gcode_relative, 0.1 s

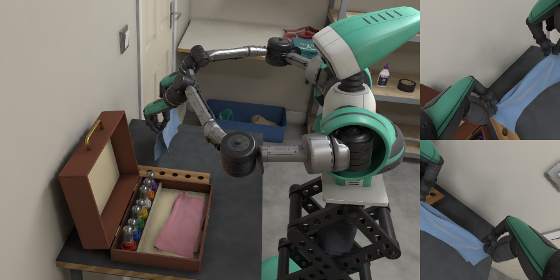R 648 -205 159, -1 -1 -100, 100 8 -1, 0, tips 16 38 123, 26 48 125, 6 49 124, -10 43 56, -22 42 51. L 642 -12 158, 1 -1 -100, -99 12 -1, 0, tips 17 -35 123, 25 -47 125, 7 -45 124, -10 -43 56, -22 -42 51. Base. Camera 273 1226 931, 12 -84 -53, -98 -19 6

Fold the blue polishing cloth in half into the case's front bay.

T1 G91 G1 X-15.6 Y12.7 Z6.7
T2 G91 G1 X-16.5 Y12.9 Z6.0 A0.1 B0.1 C0.3 S0.0
